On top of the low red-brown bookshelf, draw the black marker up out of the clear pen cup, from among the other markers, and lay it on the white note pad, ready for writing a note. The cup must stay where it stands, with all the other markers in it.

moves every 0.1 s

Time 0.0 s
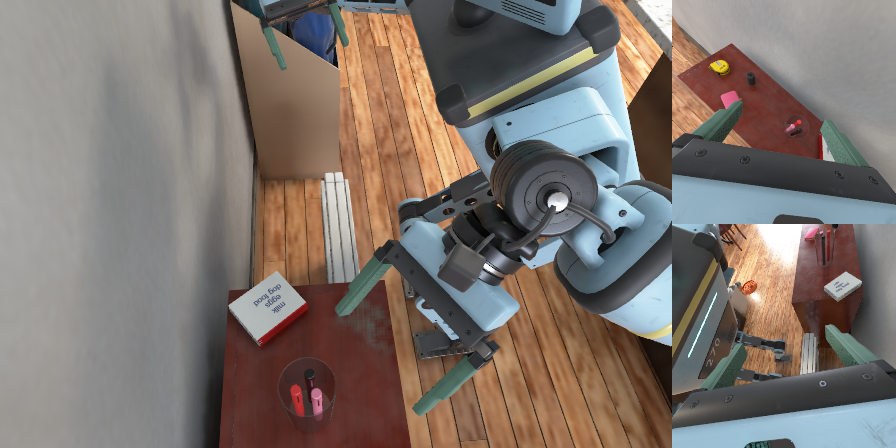C554 R492627436539560430408516463110e493645528 L512614292443571459441499580110e608609291

L500500500500500500460
L495504505500496500460
L488510512501489499460
L484512514501487499460
L486510510501490500460
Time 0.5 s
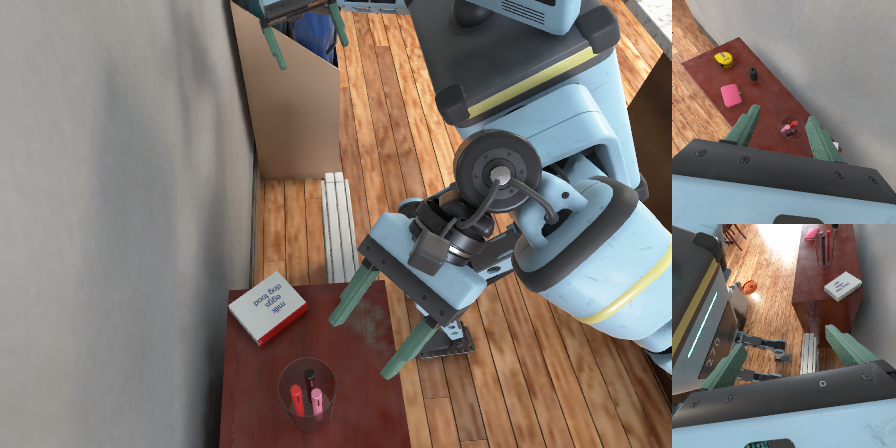C554 R492627436539560430408516463110e493645528 L507617296450572452430499571057e598609288

L490507508500493500460
L492506507500494500500
L491507507501493500500
L491507507501494499500
L491506508500494499500
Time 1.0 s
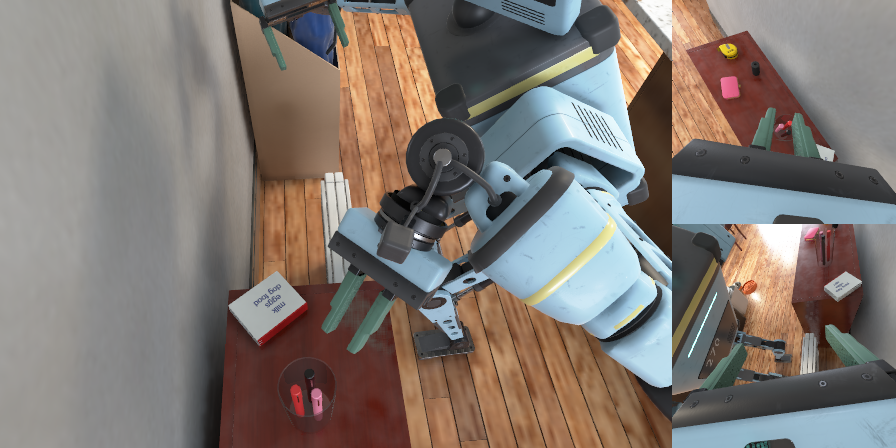C554 R492627436539560430408516463110e493645528 L503621300457573447422499562024e587605286

L490507509500493500500e497460513
L487516516501489500500e489445522
L484525523501485499500e472439529
L484533528502483499500e455448531
L488543530502481499500e443463530
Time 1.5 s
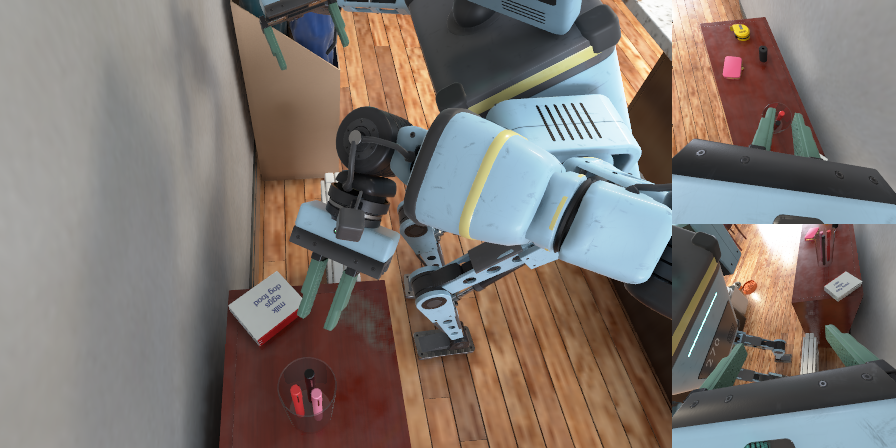C554 R492627436539560430408516463110e493645528 L496633310472574439408499540024e575578299

L493549527502480499500
L498549519502482499500e446497517
L500543509502487500500e460514502
L500534499501492500500e475518495
L499523495501496500500e488512496
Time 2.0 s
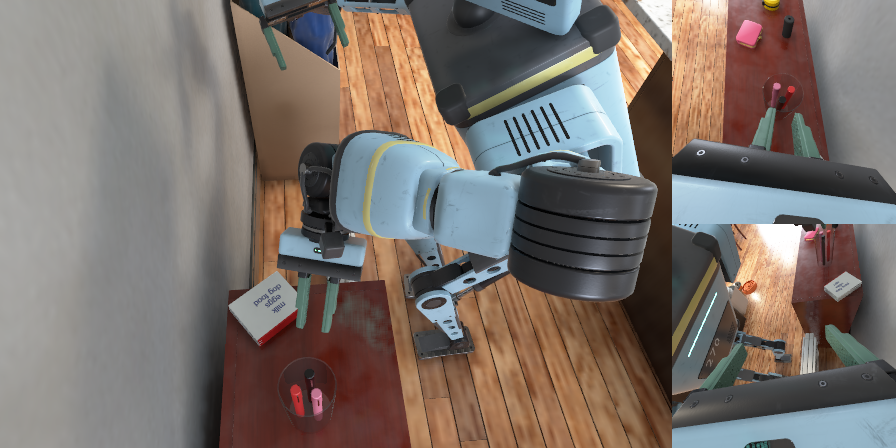C554 R492627436539560430408516463110e493645528 L495655316490575435401500516024e550576306

L499510496
L500502499
hold
L500500500
hold
hold
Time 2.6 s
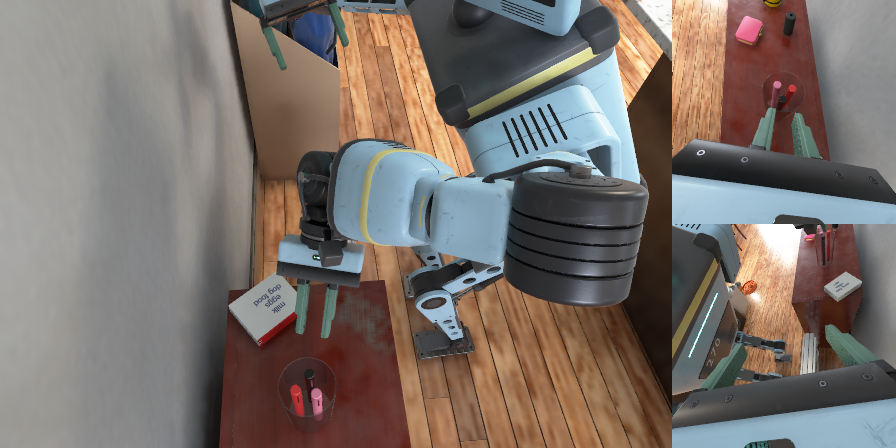C554 R492627436539560430408516463110e493645528 L494657316490575435401500515024e549578305

L499505490500501500500
L499511479
L498517474500502500500
L497519476
L498518483500502500500
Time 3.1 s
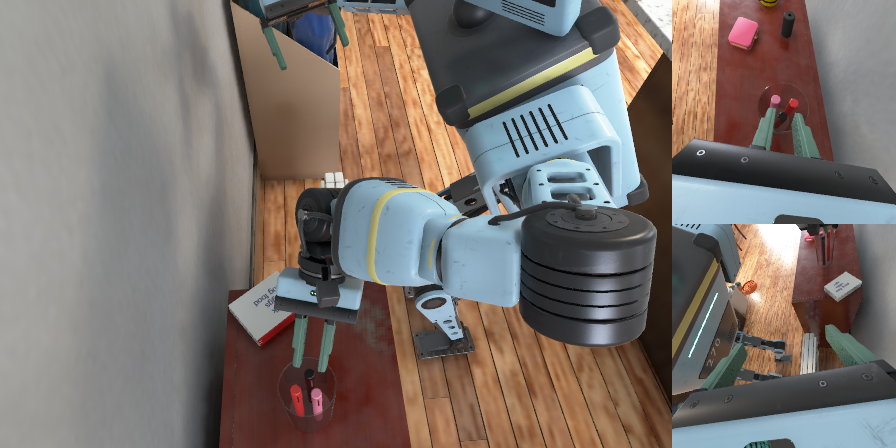C554 R492627436539560430408516463110e493645528 L493664305488576436402500518024e553583300

L498514489
L499510494
L499507498500501500500
hold
L500501500
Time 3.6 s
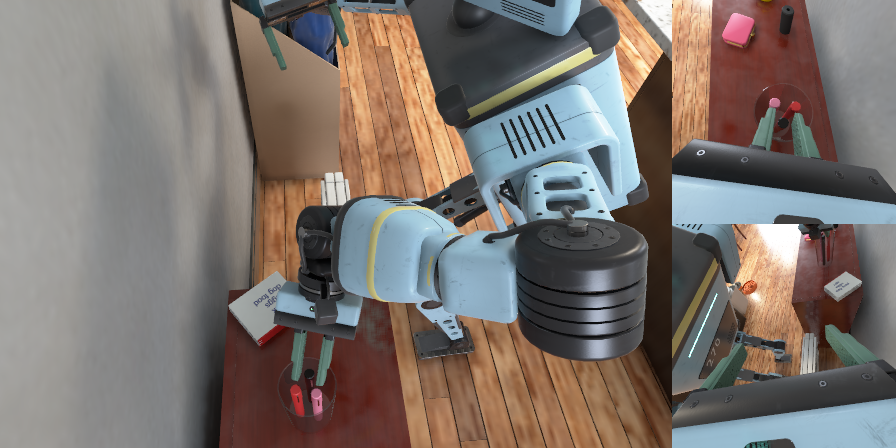C554 R492627436539560430408516463110e493645528 L493668303487576436402500520024e552586298

hold
hold
L500500500500500500476
hold
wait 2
L500494500
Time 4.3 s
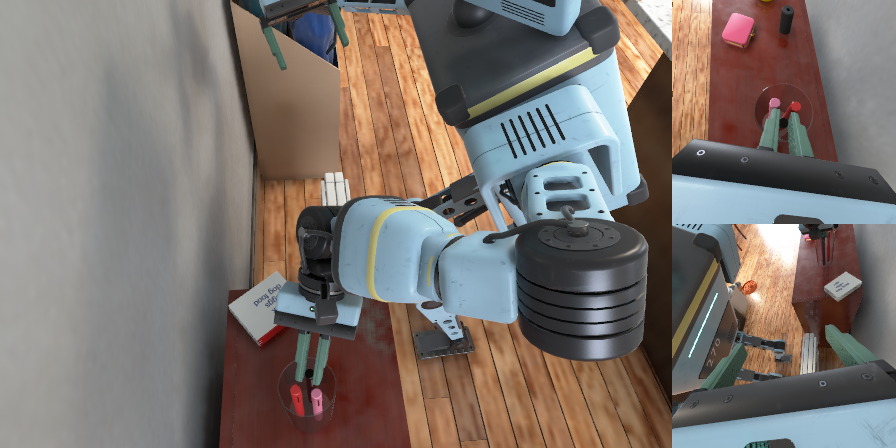C554 R492627436539560430408516463110e493645528 L493668303487576436402500520013e552586298

L501483500
L501468500
L500454500
L500446500
L501445501
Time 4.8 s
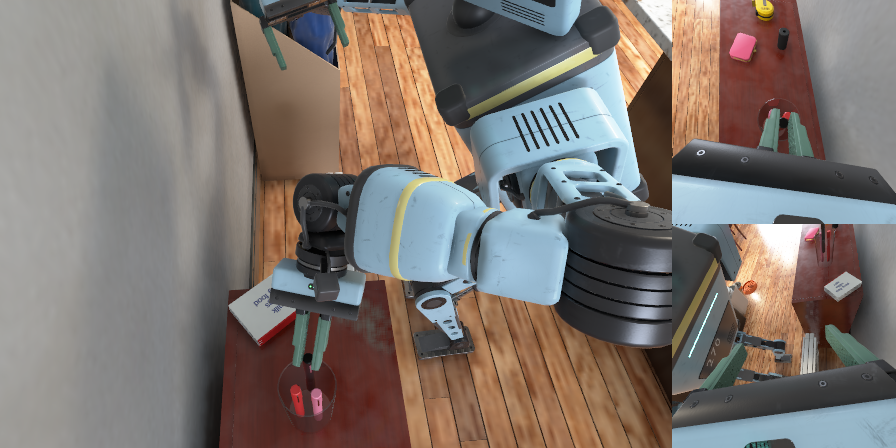C554 R492627436539560430408516463110e493645528 L493650303487576436402500520013e561580299

L501449500
L501457500
L500471500
L500487500
hold
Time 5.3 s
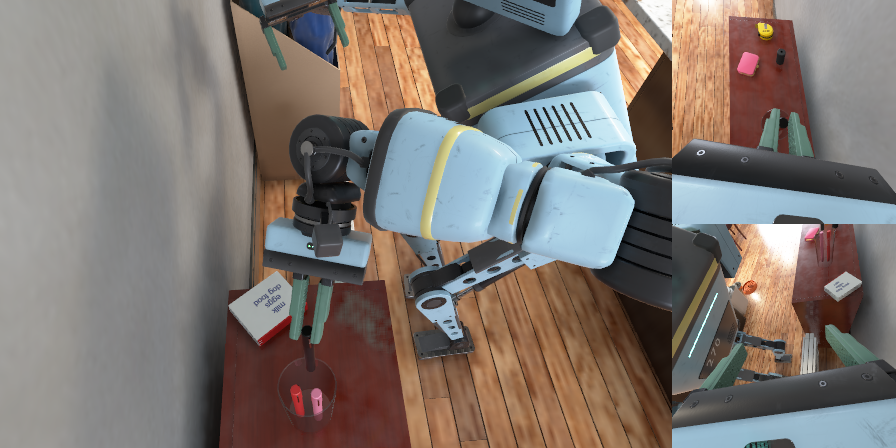C554 R492627436539560430408516463110e493645528 L493631303487576436402500520013e567575302

hold
hold
L501500504501493508500e500502497
L503501509502487516500
L505504514504482523500
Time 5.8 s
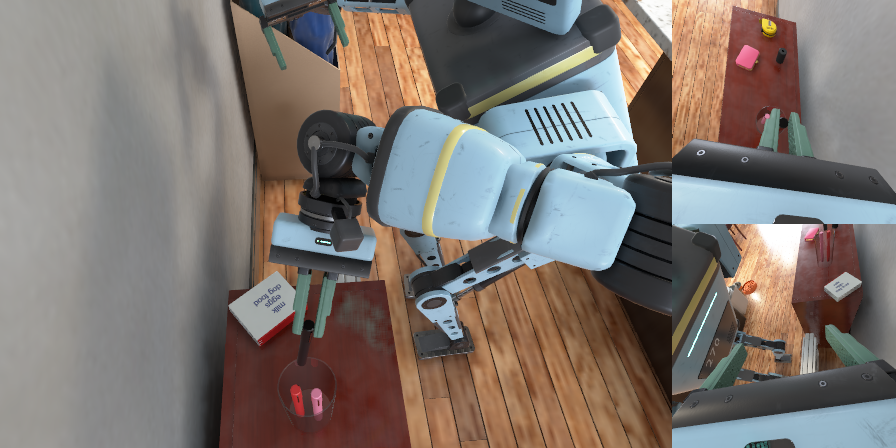C554 R492627436539560430408516463110e493645528 L494631306484575435401485507013e568575302

L504506517506478527500
L499507519509475530500
L494510520510474531500
L487512522512474532500
L479514523513475532500
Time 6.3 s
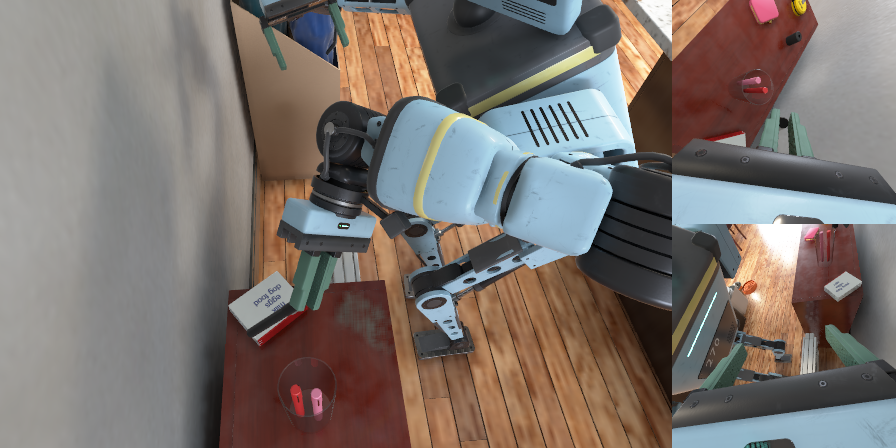C554 R492627436539560430408516463110e493645528 L491636317471572437433438459013e565574303

L475519526514475532500
L474524528515475531500
L474529531516476530500e458512508
L475534533517477530500e452526502
L478539534518478529500e452530503
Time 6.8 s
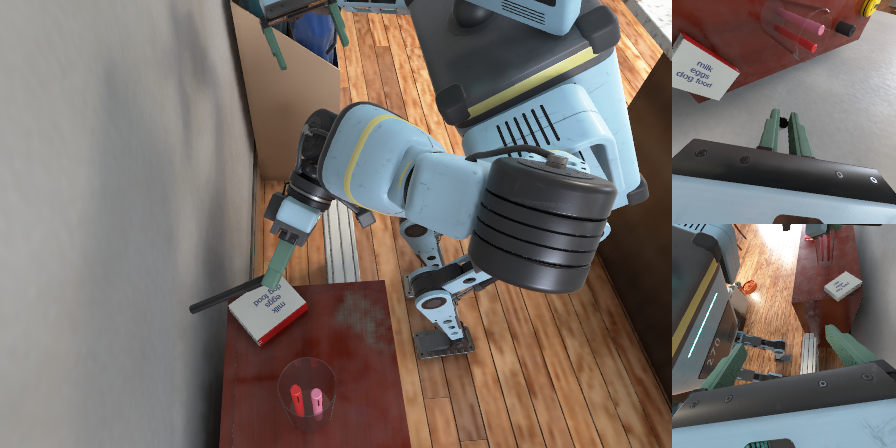C554 R492627436539560430408516463110e493645528 L477651333459570441498435424013e543578308

L482541535519478527500e453527511
L488544535519479526500e455536510
L493546535520480526500e458549505
L503548531521480525500e464549506
L511547527521481523500e470544510
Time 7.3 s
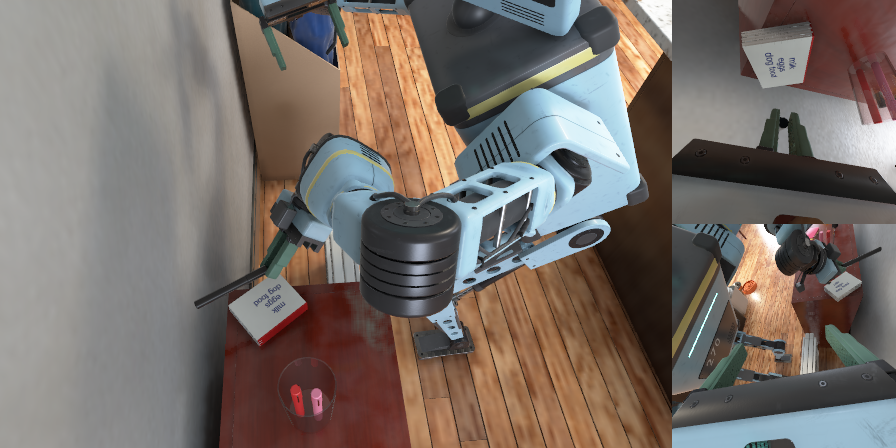C554 R492627436539560430408516463110e493645528 L474675351448567447552475418013e520599313

L518542521517485519500e477538509
L521535514513489514500e484533507
L518527507509493508500e492532500
L513520503505496504500e498530495
L507511500e500518496
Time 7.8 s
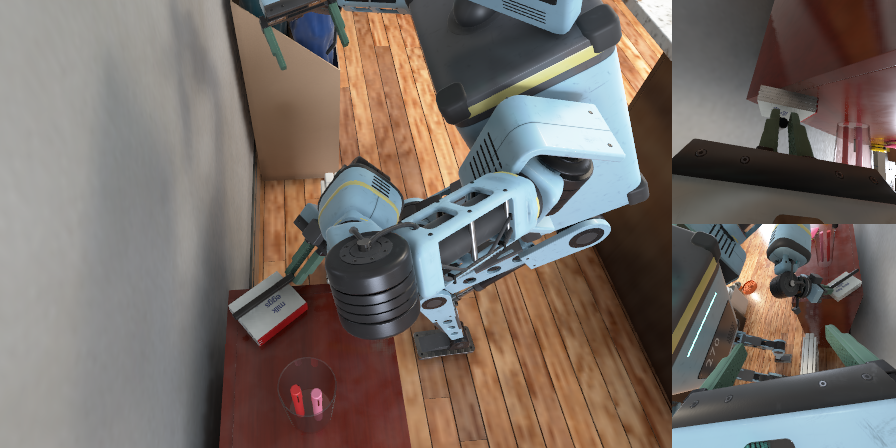C554 R492627436539560430408516463110e493645528 L483690356444566451566500425013e512617315

Le500506500
hold
L500499500
hold
L500503500
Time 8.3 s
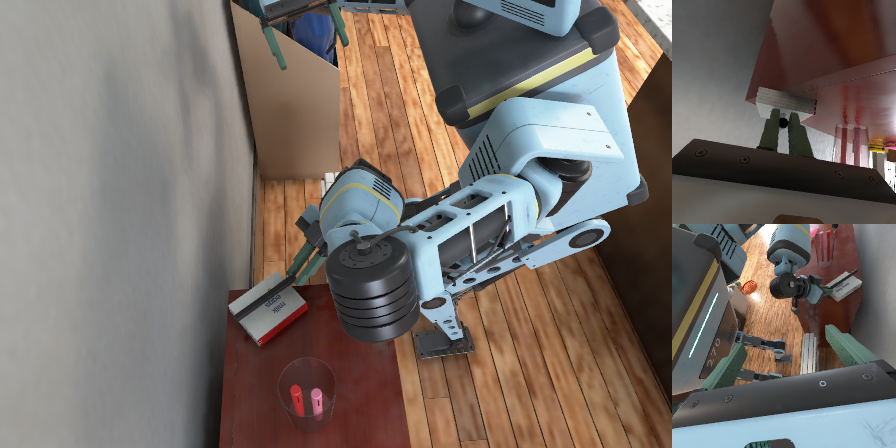C554 R492627436539560430408516463110e493645528 L483691356444566451566500425013e512619315

L499505500
L499506499
L499506499
L500506500
L500505501
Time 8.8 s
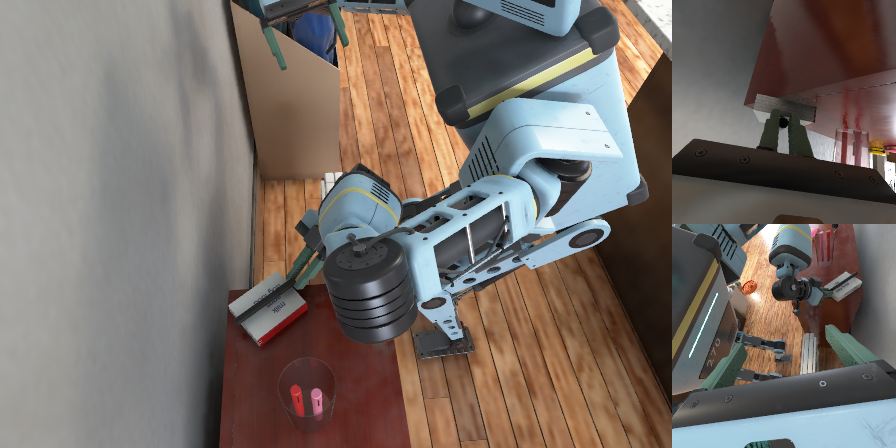C554 R492627436539560430408516463110e493645528 L483694356444566451566500425013e512620315

L500505500
L500506500
L500500500
hold
hold
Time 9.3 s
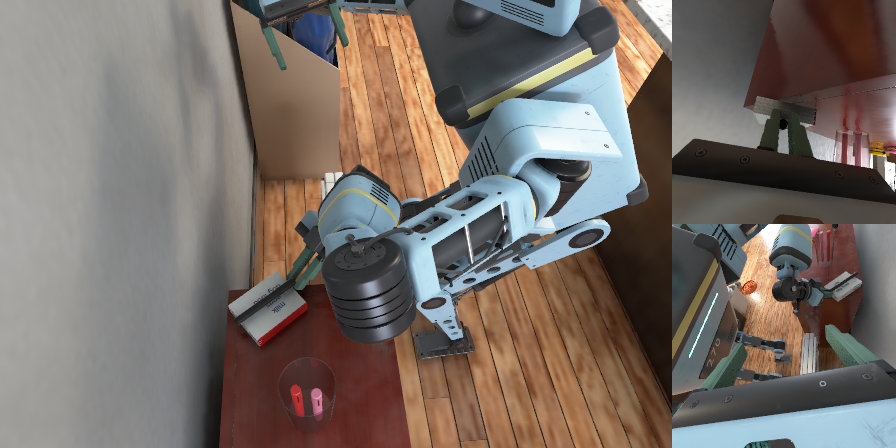C554 R492627436539560430408516463110e493645528 L483695356444566451566500425013e512621315

hold
hold
hold
L500500500500500500525
hold
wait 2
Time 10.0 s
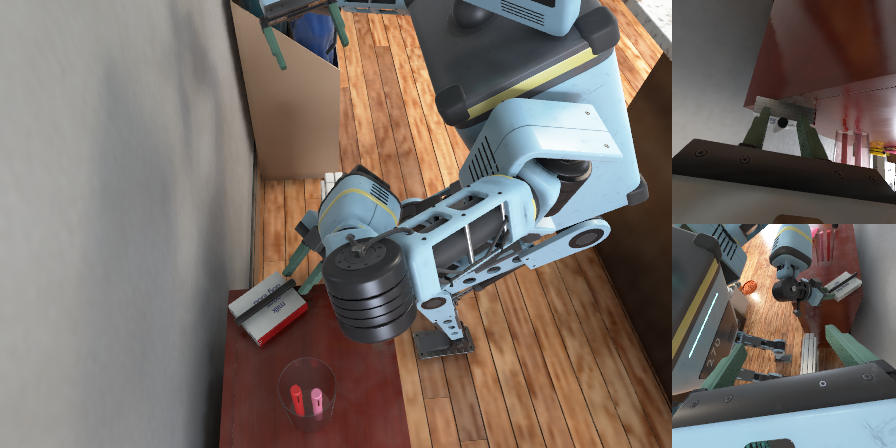C554 R492627436539560430408516463110e493645528 L483695356444566451566500425038e512621315

L500499500
L501493501
L502484501
L503473502
L503463502
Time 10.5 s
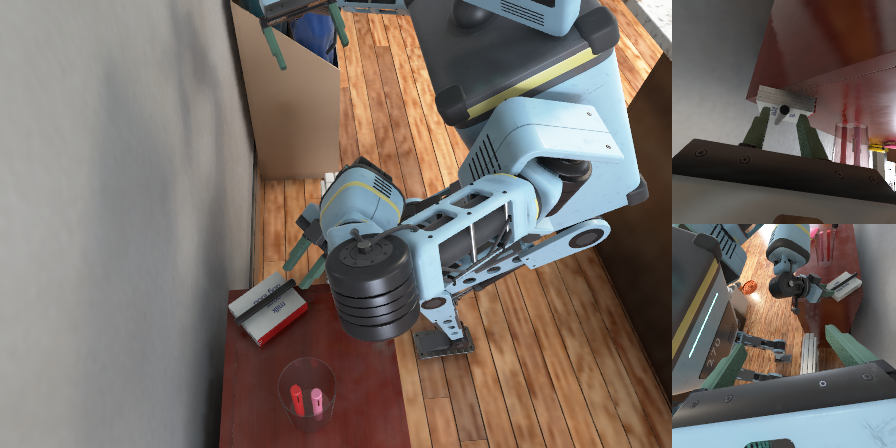C554 R492627436539560430408516463110e493645528 L484688356444566451566500425038e513617315

L502459502
L501459501
L501464501
L501472501
L500484500
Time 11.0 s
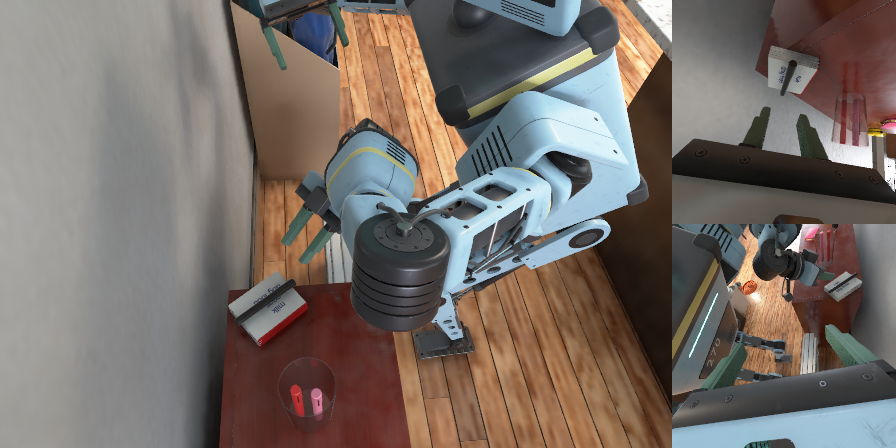C554 R492627436539560430408516463110e493645528 L484668357444566451566500425038e518604312

hold
L500500500
hold
hold
hold
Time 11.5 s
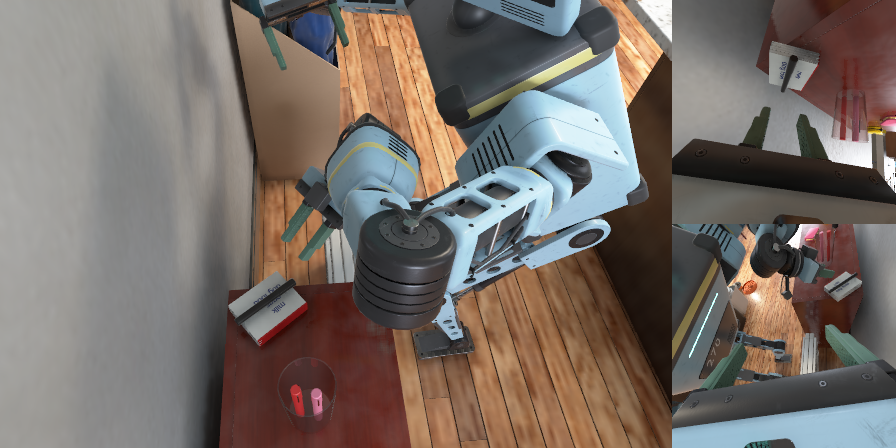C554 R492627436539560430408516463110e493645528 L484667357444566451566500425038e519603312

hold
hold
hold
hold
hold
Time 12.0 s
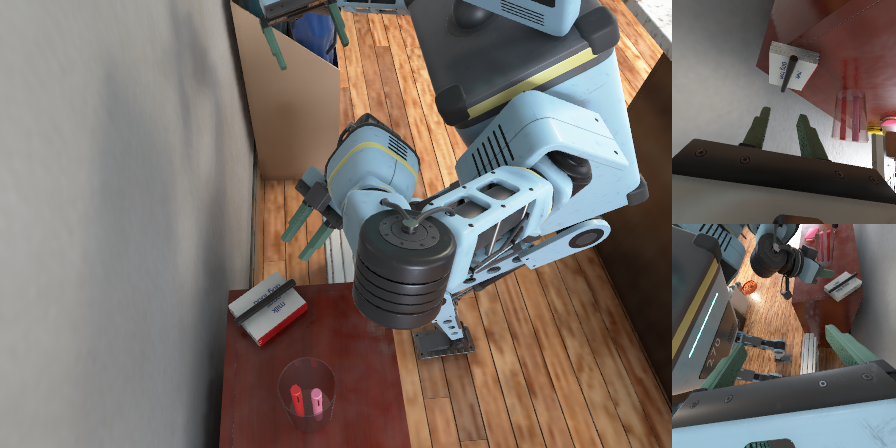C554 R492627436539560430408516463110e493645528 L484667357444566451566500425038e519603312

done
